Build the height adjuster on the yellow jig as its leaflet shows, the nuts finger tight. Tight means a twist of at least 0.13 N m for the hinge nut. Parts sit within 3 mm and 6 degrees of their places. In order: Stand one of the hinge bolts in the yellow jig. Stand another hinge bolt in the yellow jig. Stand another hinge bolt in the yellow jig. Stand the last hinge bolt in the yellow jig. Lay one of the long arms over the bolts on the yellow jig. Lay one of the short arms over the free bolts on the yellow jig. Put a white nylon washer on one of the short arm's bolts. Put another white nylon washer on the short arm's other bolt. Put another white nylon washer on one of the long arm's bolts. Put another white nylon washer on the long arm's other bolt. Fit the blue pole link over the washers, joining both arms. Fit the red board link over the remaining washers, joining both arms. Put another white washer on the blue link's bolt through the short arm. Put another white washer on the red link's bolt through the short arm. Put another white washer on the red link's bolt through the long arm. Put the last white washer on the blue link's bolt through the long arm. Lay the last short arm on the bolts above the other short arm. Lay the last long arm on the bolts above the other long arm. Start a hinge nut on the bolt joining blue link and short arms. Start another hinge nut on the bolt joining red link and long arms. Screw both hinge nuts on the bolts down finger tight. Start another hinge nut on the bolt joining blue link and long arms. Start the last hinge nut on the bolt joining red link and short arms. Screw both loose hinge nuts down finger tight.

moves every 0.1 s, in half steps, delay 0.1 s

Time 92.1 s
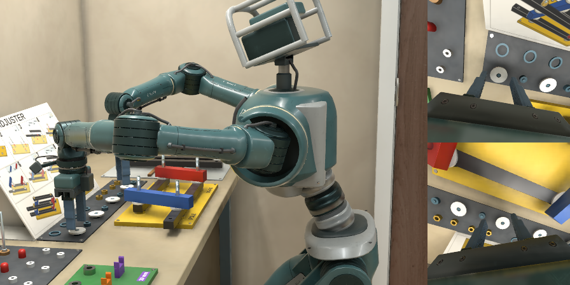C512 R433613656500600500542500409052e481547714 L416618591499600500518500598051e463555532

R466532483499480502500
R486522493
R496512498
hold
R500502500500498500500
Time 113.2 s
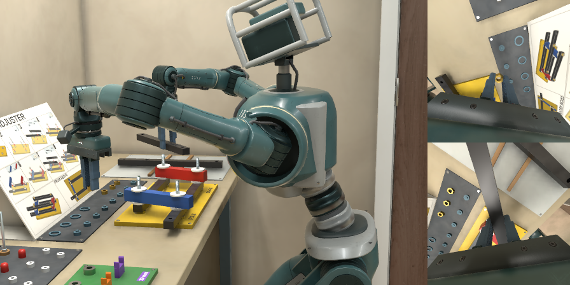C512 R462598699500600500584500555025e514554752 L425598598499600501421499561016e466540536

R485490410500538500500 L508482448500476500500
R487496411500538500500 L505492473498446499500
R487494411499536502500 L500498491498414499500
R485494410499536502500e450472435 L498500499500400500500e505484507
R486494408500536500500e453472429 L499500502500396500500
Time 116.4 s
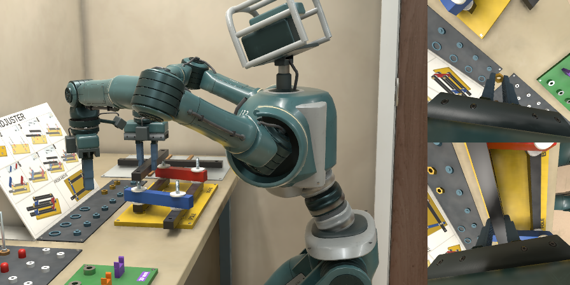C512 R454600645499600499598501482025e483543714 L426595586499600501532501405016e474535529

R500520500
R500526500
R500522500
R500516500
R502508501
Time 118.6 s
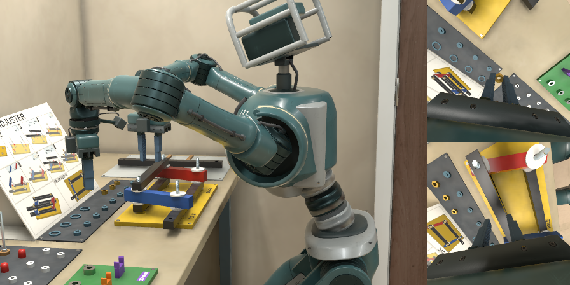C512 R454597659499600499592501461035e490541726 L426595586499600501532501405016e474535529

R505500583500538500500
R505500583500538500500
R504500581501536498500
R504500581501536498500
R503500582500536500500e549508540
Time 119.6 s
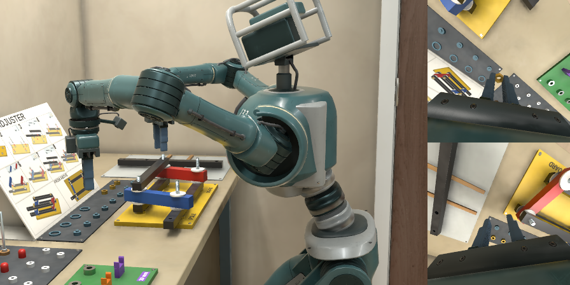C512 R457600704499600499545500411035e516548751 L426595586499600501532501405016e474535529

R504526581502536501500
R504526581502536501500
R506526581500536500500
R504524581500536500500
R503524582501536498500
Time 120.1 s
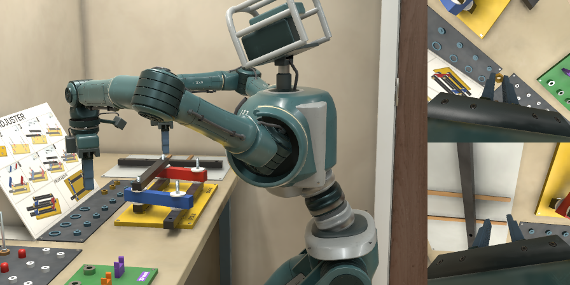C512 R459607727499600500511500401035e528555758 L426595586499600501532501405016e474535529

R503526573501534498500
R505526561502528501500e521508506
R502522541502518501500
R501516516
R501512503
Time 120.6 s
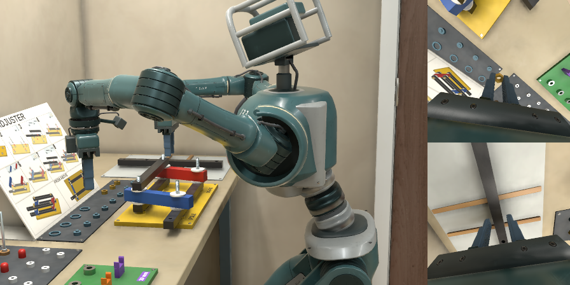C512 R460614745499600500483500402035e534559760 L426594586499600501532501405016e474535529

hold
hold
hold
R498506499
R498512499
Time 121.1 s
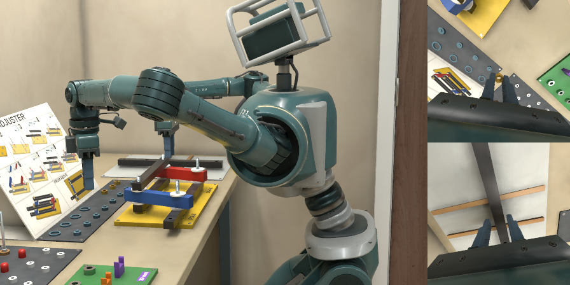C512 R460616745499600500482500402035e534559760 L426595586499600501532501405016e474535529

R499522502
R500530500
R500528500
R500520500
R500510500
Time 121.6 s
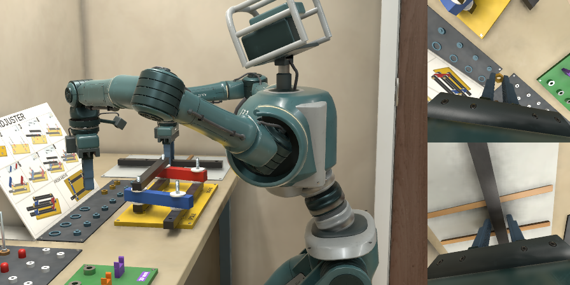C512 R460622746500600500482500402035e533561760 L426595586499600501532501405016e474535529

hold
hold
R500500500500502500478
hold
hold
hold
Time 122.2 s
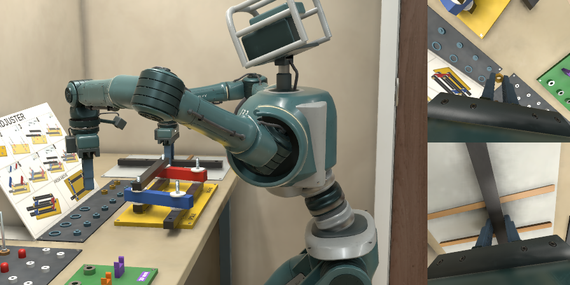C512 R460623745500600500481500402025e533561760 L426595586499600501532501405016e474535529

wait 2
R500490500
R499480497500498500500
R502466483499492502500
R505458462500484500500
R512454437500476500500
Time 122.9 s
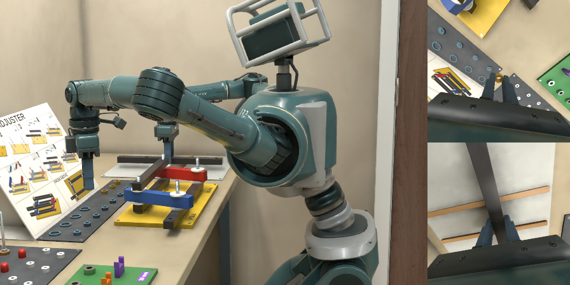C512 R460619744499600500484500401025e534561760 L426595586499600501532501405016e474535529

R515454416500468500500
R517456408500464500500e482474491
R515458407498464499500e475470487
R515460407498464499500e471470486
R515458407500464500500
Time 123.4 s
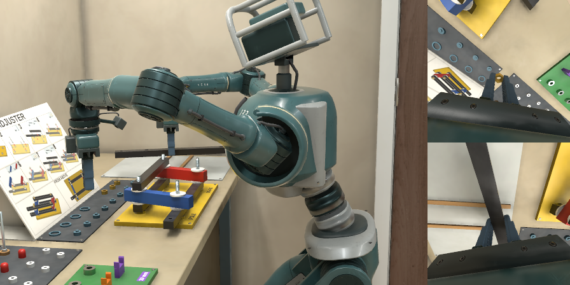C512 R464608722499600500514500401025e530555758 L426595586499600501532501405016e474535529

R515458407500462500500
R517460408498464499500
R516468410498464499500
R515478407500464500500
R515486407499464502500e449468459
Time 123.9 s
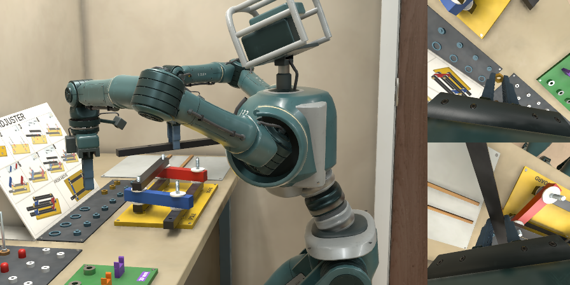C512 R468597696500600500548500412025e519547752 L426594586499600501532501405016e474535529

R516492405498462499500e448470456
R515494407498464499500e446474451
R514496409500464500500e445478448
R515496407499464502500e446478442
R516496410498464499500e449480436
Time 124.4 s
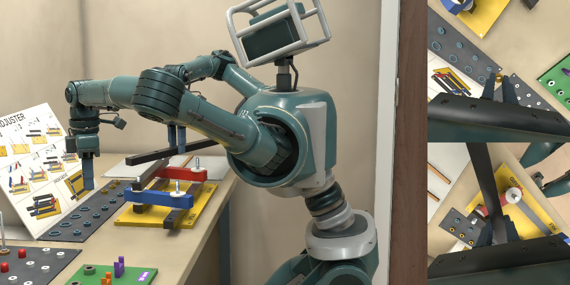C512 R472595670500600500575500434025e503539739 L426595586499600501532501405016e474535529

R516494410498464499500
R515494407500464500500
R515494407499464502500
R514496411497466501500
R512500423498470499500
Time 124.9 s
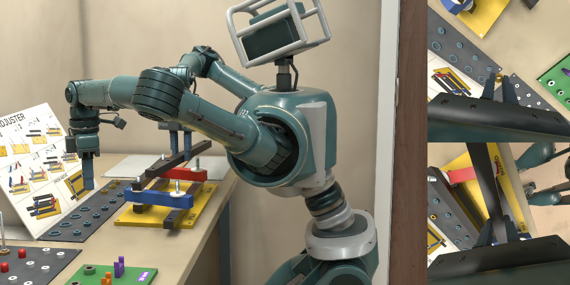C512 R477594645500600500593500464025e489535719 L426595586499600501532501405016e474535529

R510504440500476500500
R505508469499488502500
R502508492
R502504501
R500500500
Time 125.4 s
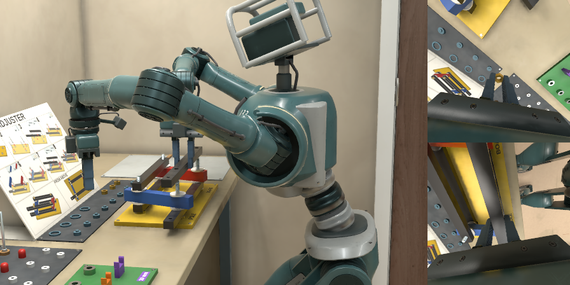C512 R479596631499600499598500481025e484535707 L426595586499600501532501405016e474535529

hold
hold
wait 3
R502502501
R501506503501498498500
R499510502
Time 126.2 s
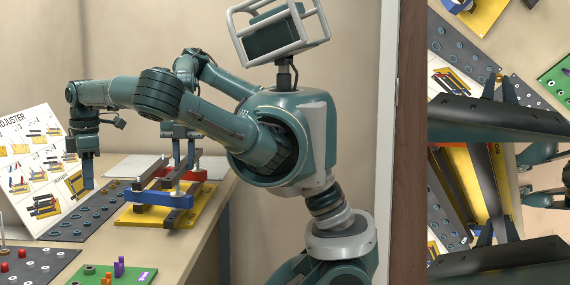C512 R479597632500600499598500481025e484536707 L426595586499600501532501405016e474535529

R500512500
R503512499
R501510498
hold
hold
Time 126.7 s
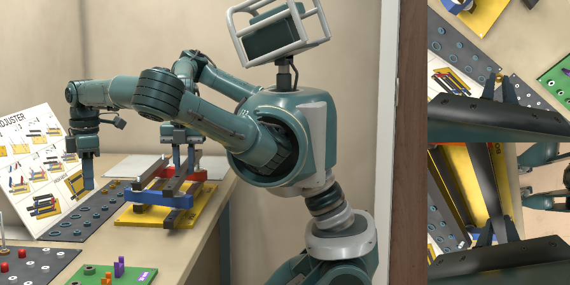C512 R479600632500600500598500482025e483537706 L426595586499600501532501405016e474535529

hold
R500484500
R500472500e511484505
R499478502
R500492500
hold
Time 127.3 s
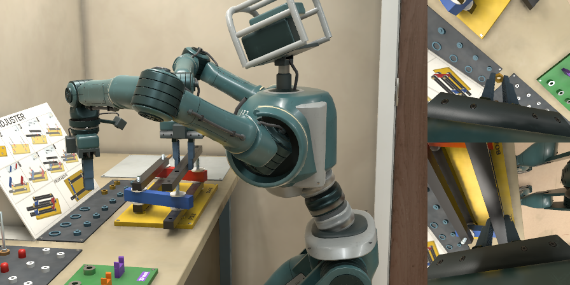C512 R479597632500600499598500482025e484535707 L426595586499600501532501405016e474535529

hold
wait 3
R500500500497502501500
R500504500495502502500
R500510500
R500512500497500501500
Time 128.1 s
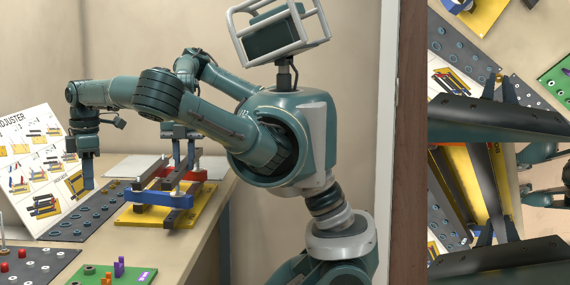C512 R479598632499600497598500481025e484536708 L426595586499600501532501405016e474535529

R501512498
R502508501
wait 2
R500498500
hold
R500500500
R500510500
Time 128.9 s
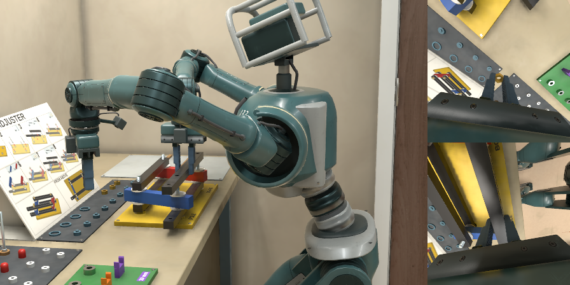C512 R479600632499600496598500481025e483537708 L426595586499600501532501405016e474535529

R500520500
R500522500
R500522500
R500516500
R500508500
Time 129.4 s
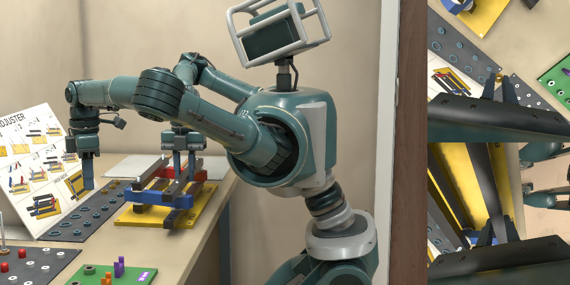C512 R479606632499600496598500481025e482539708 L426595586499600501532501405016e474535529

R500502500
hold
hold
R500502500500500500510
hold
hold
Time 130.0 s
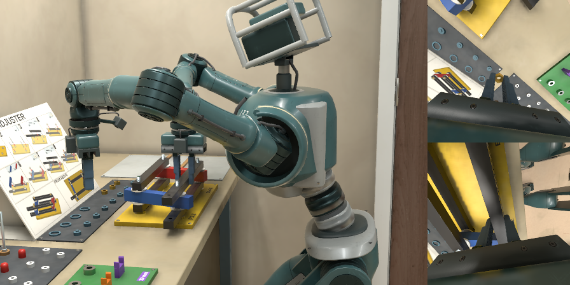C512 R479607632499600496598500481027e482540708 L426595586499600501532501405016e474535529

hold
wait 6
R500494500
R500486500
R500470500 L500494500
R497452501500498500500 L500488500
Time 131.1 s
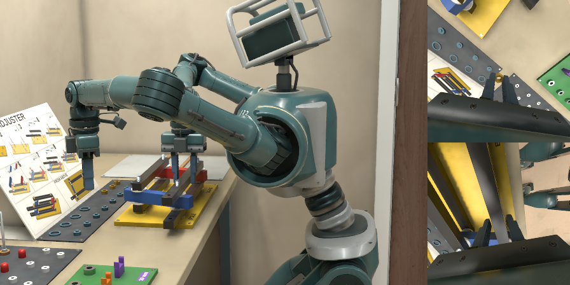C512 R479606632499600496598500481035e482539708 L426595586499600501532501405016e474535529

R487450513500490500495 L504480509500496500500
R472460529500480500500 L513478522500490500500
R458476539502472501500 L527486545498484499500
R449496548502466501500 L542498568498474499500
R445508551502464501500 L549504581500468500500e492466547
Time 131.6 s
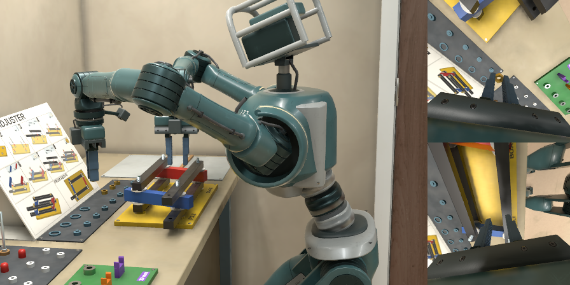C512 R473595637499600496600501495030e485538713 L430590592499600500539501408016e474532532

R444512553502464501500 L553506587502468501500
R447512552502464501500e507522530 L554508588501468498500
R445512551502464501500e508520529 L553508587501466498500
R444510553501462503500e507522526 L547508580500468500500
R445510551502462501500e504522522 L537512561502476501500
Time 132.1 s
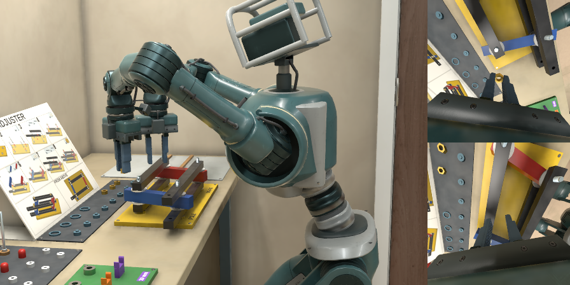C512 R458598652500600497596501530030e486546723 L444592615499600500565500424016e472523547

R445514551502464501500e503522517 L523514538503486499500
R445516551502464501500e504520515 L510512516501494498500
R445522551502462501500 L503508504500498500500
R445530551502462501500 L500504500
R445536551501464503500
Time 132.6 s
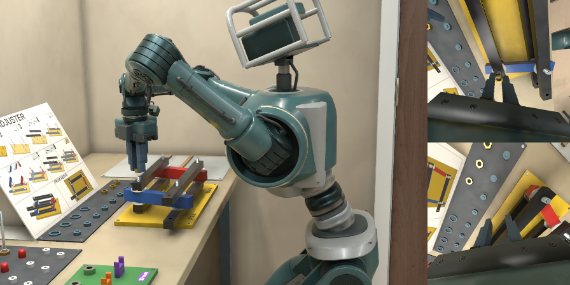C512 R443602667500600498579501561030e487552728 L450595625499600500574501433016e471520556

R444540553501464503500
R444540553502462501500
R444540553502462501500
R451538545500466500500
R459538538500472500500
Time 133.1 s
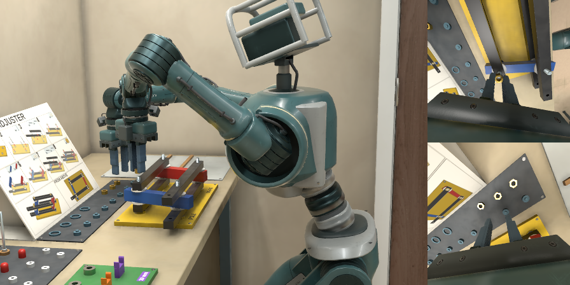C512 R428613681499600499553501585030e486560729 L450595625499600500574501433016e471520556

R471530526502480501500
R487520512
R496510503
hold
hold
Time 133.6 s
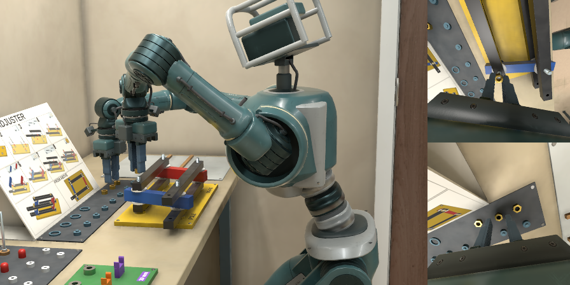C512 R421620687500600500539500592030e485564728 L450595625499600500574501433016e471520556

hold
R501508498
R503518499499498502500
R503524499
R500522500500498500500
R500514500
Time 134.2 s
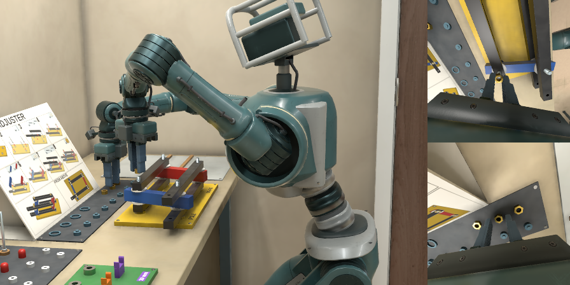C512 R422623687499600499539501592030e485565728 L450595625499600500574501433016e471520556

hold
R500500500
R500500500500500500478
hold
hold
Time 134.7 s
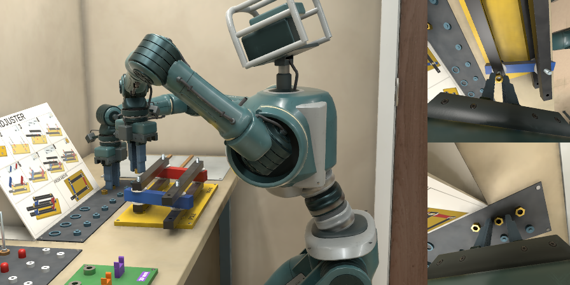C512 R422625687499600500538501592025e485566728 L450595625499600500574501433016e471520556

hold
hold
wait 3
R500490500 L501502498
R503478499 L501504498
R518464496500496500500 L499508497
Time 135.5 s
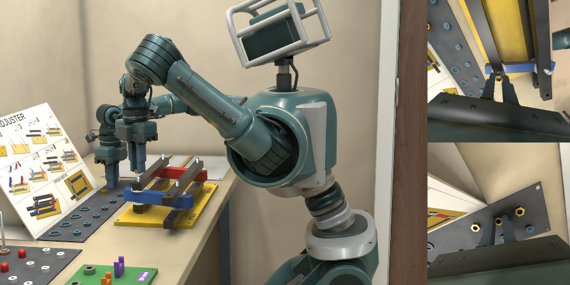C512 R422624687499600500538501592016e485566728 L450596625499600500574501433016e471520556

R536452491500490500500 L501512498
R561442486500482500500e526464529 L500514500
R579436481501478498500 L500514500
R586436480499476497500 L501512498
R589438480499474497500 L500510500
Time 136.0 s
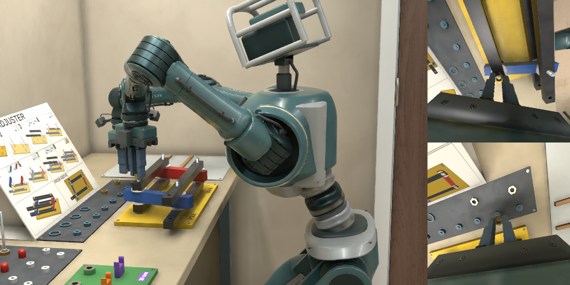C512 R434610684498600500527501596016e491558734 L450599624499600500574501433016e470521556

R589442480501474498500
R589450478501474498500
R599466476499472497500
R604484476499472497500e528486521
R604492476499470497500e525486517
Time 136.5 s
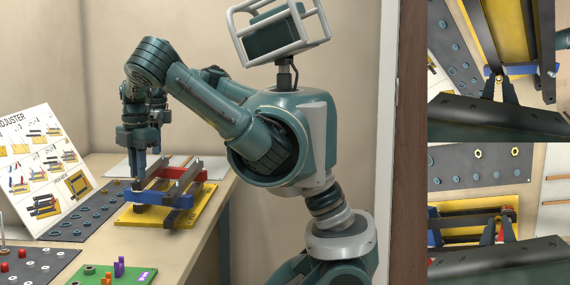C512 R460596678499600499502501600016e499552741 L450599624499600500574501433016e470522556

R605494474501470498500e519486512
R589498478501474498500
R571504484499480497500
R540510491499488497500
R512510495
